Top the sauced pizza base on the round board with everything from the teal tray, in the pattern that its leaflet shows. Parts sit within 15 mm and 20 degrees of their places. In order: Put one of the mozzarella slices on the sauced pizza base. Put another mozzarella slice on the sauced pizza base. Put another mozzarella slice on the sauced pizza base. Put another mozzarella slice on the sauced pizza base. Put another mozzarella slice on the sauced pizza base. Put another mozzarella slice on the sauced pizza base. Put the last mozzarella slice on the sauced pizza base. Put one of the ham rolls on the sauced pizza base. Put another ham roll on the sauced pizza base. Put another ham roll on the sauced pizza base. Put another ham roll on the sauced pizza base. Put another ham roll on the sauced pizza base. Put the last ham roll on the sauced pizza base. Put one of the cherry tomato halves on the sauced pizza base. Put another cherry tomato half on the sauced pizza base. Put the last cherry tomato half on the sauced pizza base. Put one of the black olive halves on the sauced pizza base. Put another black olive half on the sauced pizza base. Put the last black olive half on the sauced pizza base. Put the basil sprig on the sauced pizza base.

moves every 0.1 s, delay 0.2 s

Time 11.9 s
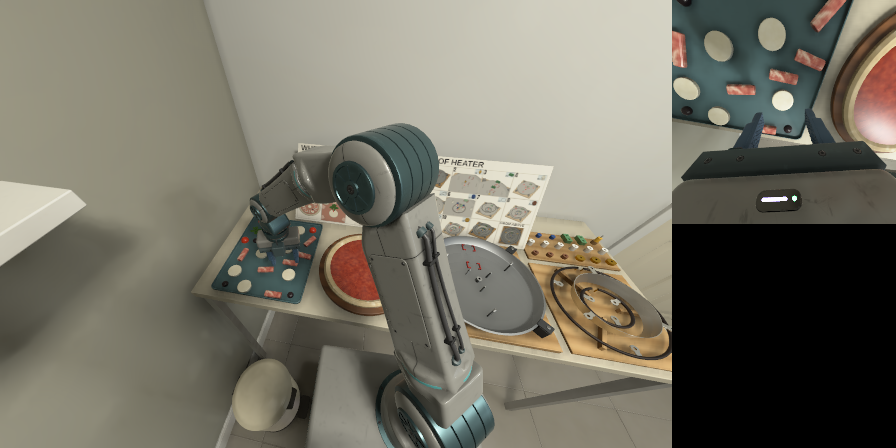C546 R459648349500600499599500516059e512536304 E508546

hold
hold
hold
R500513500
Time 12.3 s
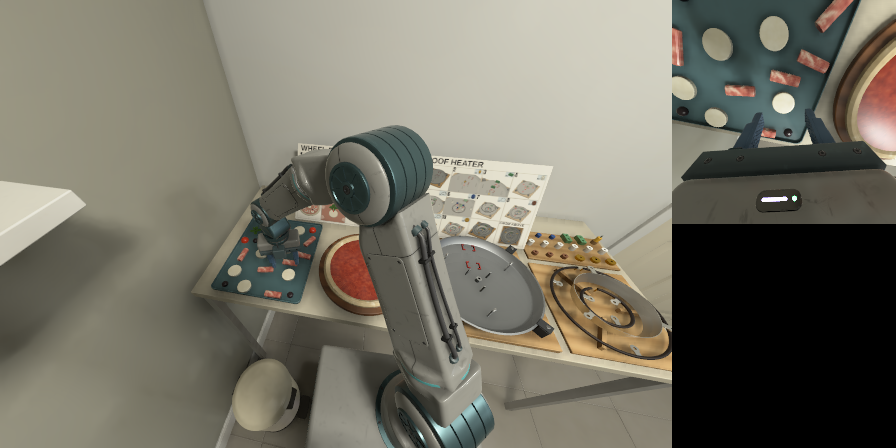C546 R458650349500600500599500517059e511537305 E508546

R500528499
R500537499
R500535500
R500526500
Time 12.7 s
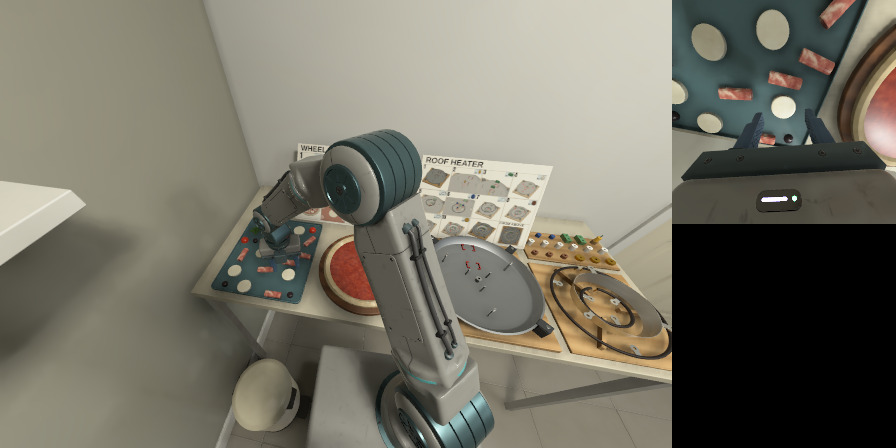C546 R458655349500600500599500517059e510539307 E508546

R500517500
R500507499
hold
hold
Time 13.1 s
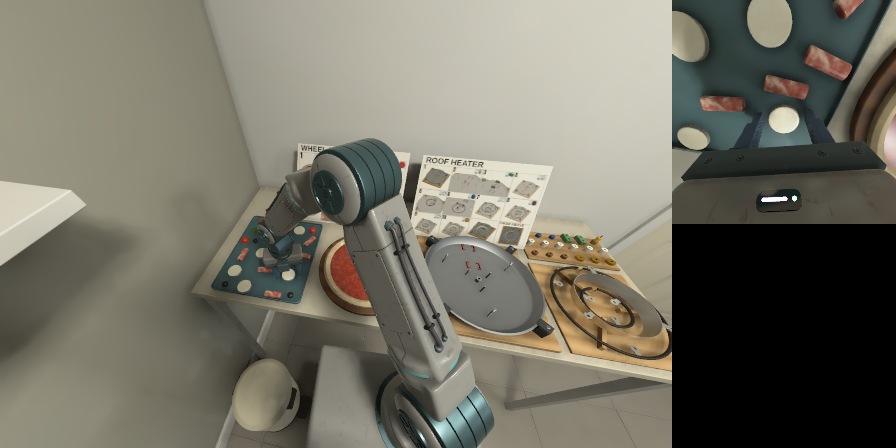C546 R458666349499600500599500517059e506544312 E508546

R500501499
R500498500499500499478
hold
hold
hold
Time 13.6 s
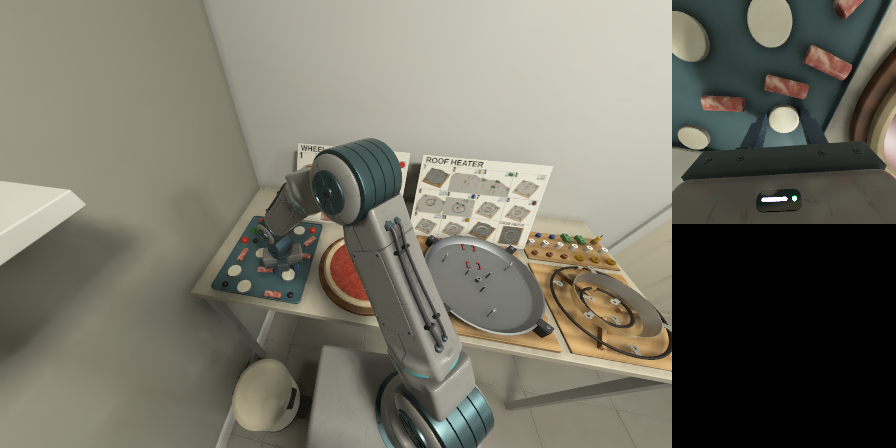C546 R458666348500600500599500517047e506544311 E508546

R500497500
R500486500
R502474500
R507472500
R512478501
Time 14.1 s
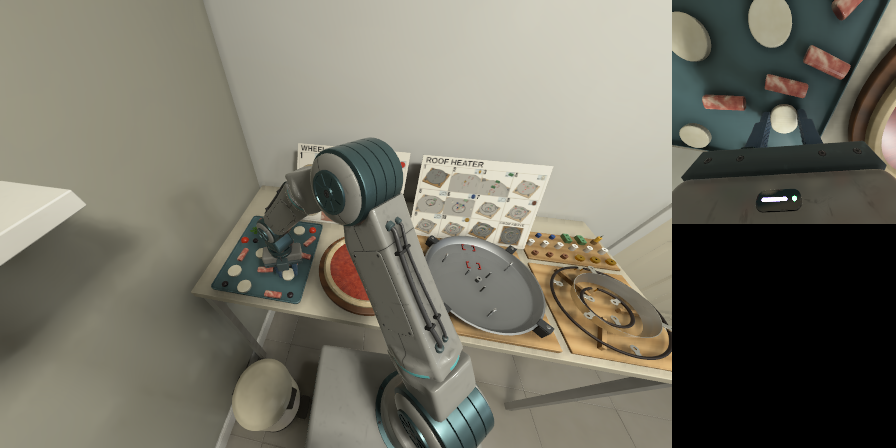C546 R458664348500600500599500517038e507543310 E508546

R510488501
hold
hold
hold
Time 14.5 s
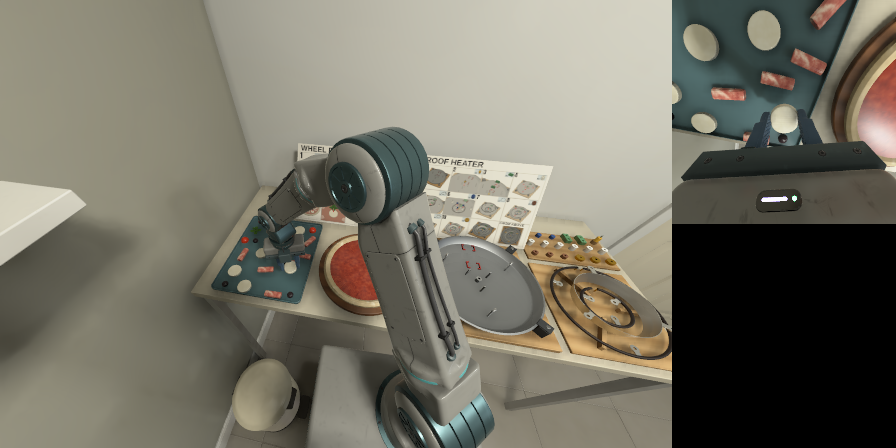C546 R462654349500600500599500517038e511538306 E508546

R515498501
R532496502
R547494504
R554493505
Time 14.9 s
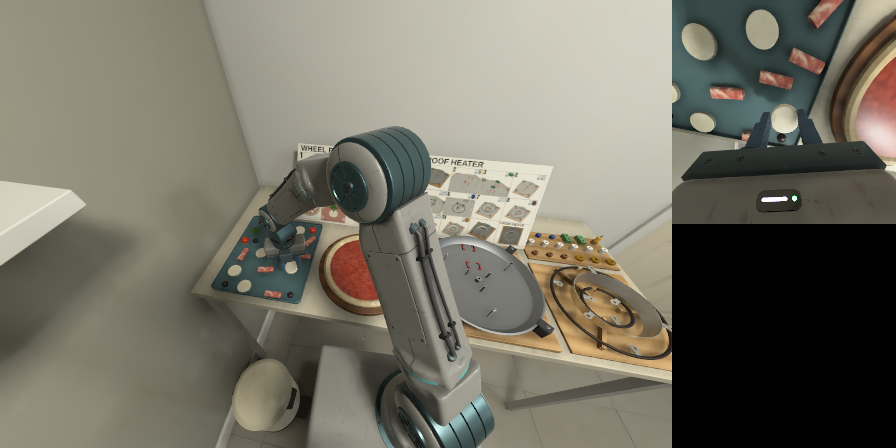C546 R464654349500600500599500517038e513537306 E508546

R558493505
R559493505
R559494505
R558497504
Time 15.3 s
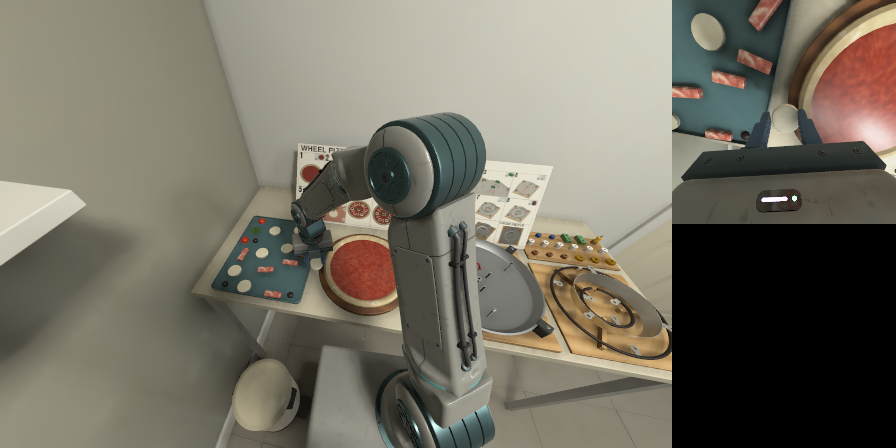C546 R485652351500600500599500517038e524532302 E508546

R558502504500500500500
R556508504
R544517504
R528524502
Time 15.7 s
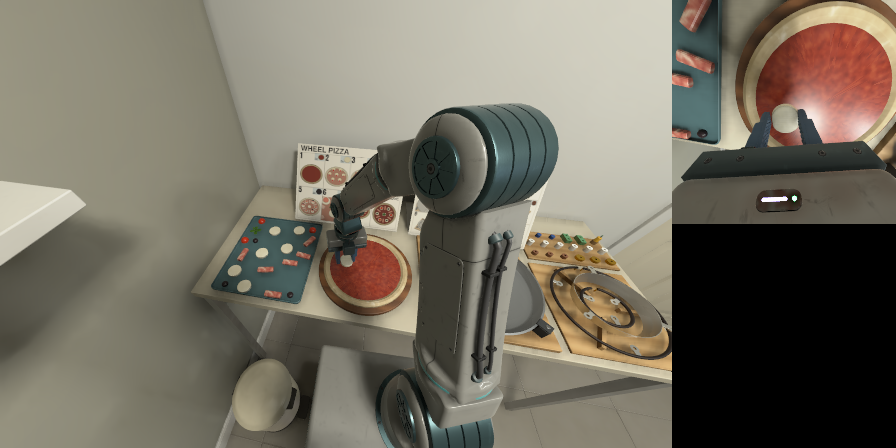C546 R509651353500600500599500517038e534528299 E508546

R512523501
R504517500500500500513
R501508500
hold
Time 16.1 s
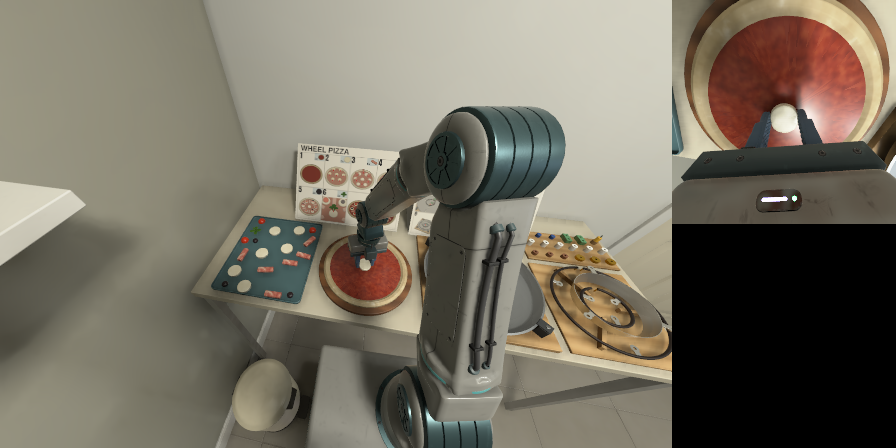C546 R522659354500600500599500517038e538531304 E508546

R500500500
hold
hold
R496487502
R489475506
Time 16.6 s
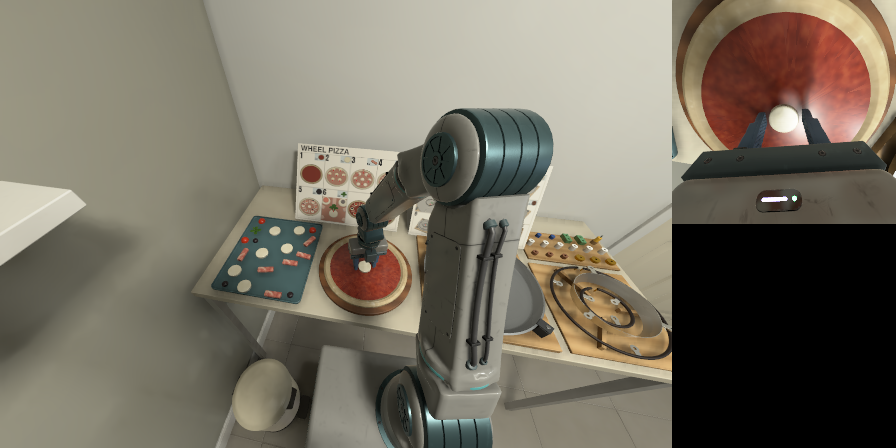C546 R522661355500600500599500517051e538532306 E508546

R472476515
R457486522500500500508
R448494527
R448497527
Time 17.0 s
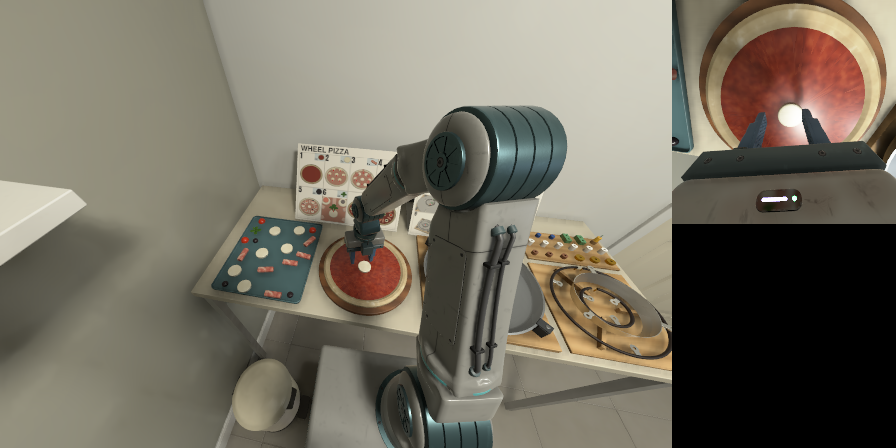C546 R519655356500600500599500517051e537530303 E508546

R448499527
R448501528500500500500
R447502528
R448502527
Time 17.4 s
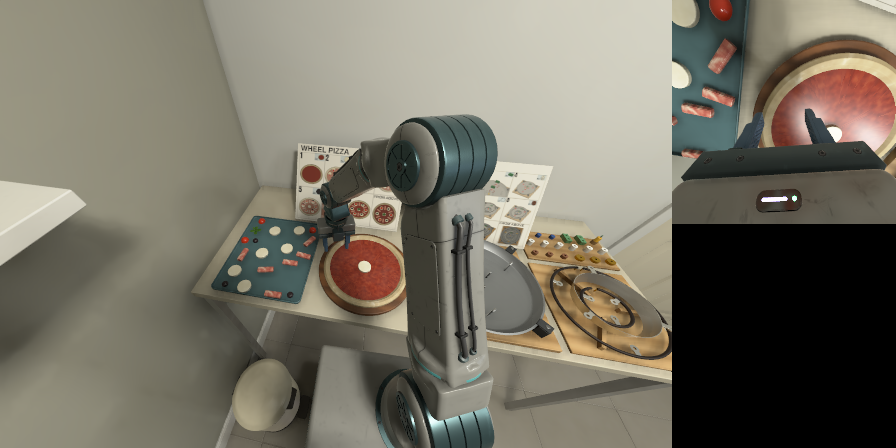C546 R498652367500600500599500517059e528536311 E508546

R448501527
R448501527
R448502528
R448502528
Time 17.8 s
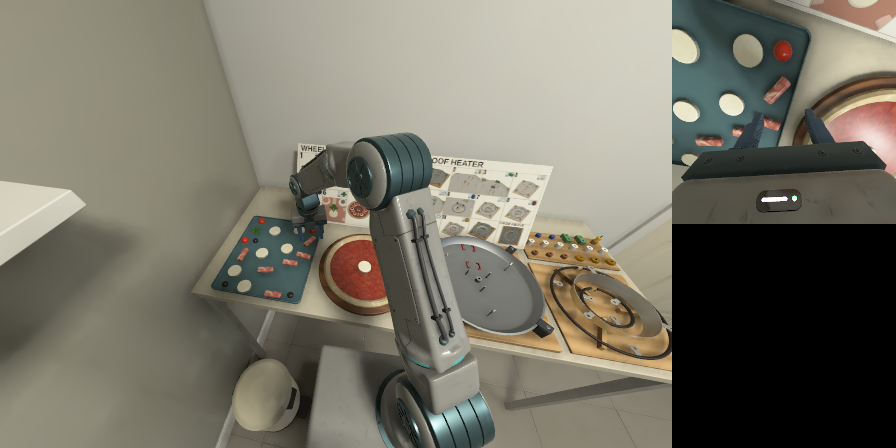C546 R473652379500600500599500517059e516546320 E508546

R448502528
R449501527
R457501522
R468501517
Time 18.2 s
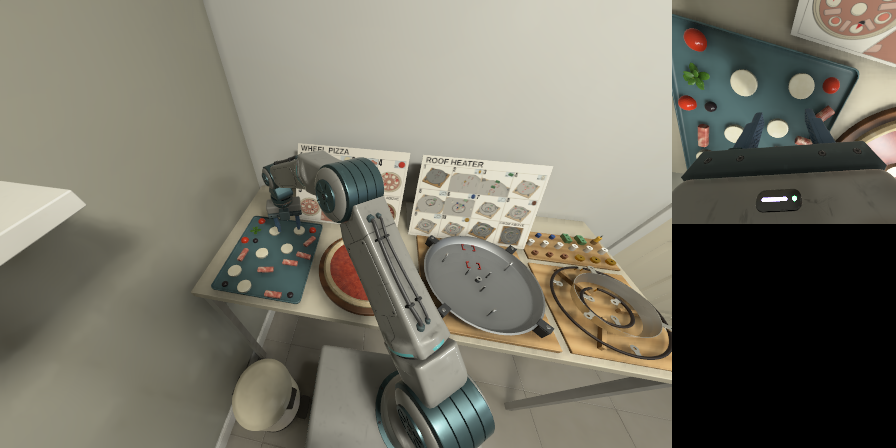C546 R454653389500600499599500517059e503562328 E508546

R483500510
hold
R499499501
hold
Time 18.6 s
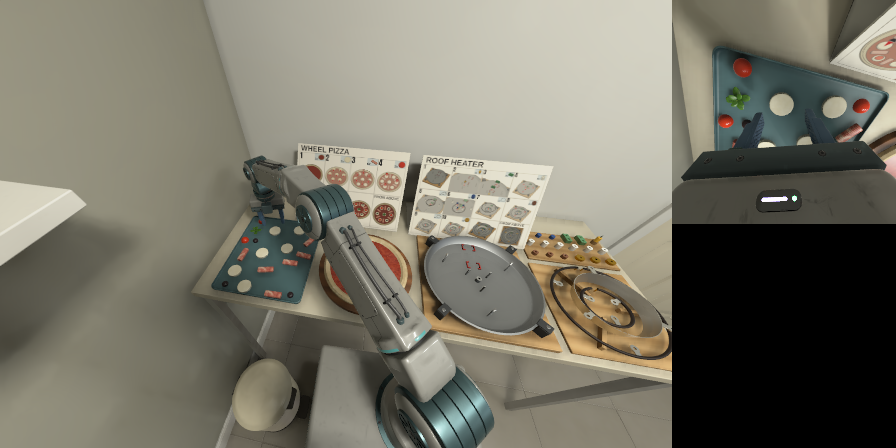C546 R438653397500600499599500517059e493578332 E508546

hold
R499510500
R498520499
R498528499
